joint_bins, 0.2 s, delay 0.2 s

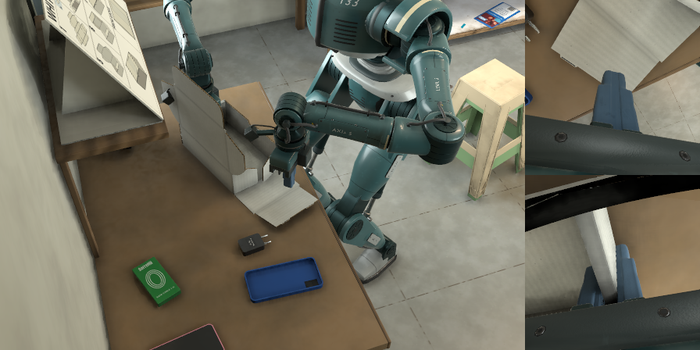R joints 85 30 -93 98 85 -85 68, 457 -98 24, 0 -1 -100, -1 -100 1, 9. L joints 85 52 -80 105 88 -96 -12, 453 235 93, 1 0 -100, -90 -43 -1, 0. Torso joints 330. Base. Camera 1095 977 1184, -41 -54 -74, -78 63 -3

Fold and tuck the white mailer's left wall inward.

128 128 128 128 128 128 128 15 126 135 124 126 125 134 181 0 127 128 128 128
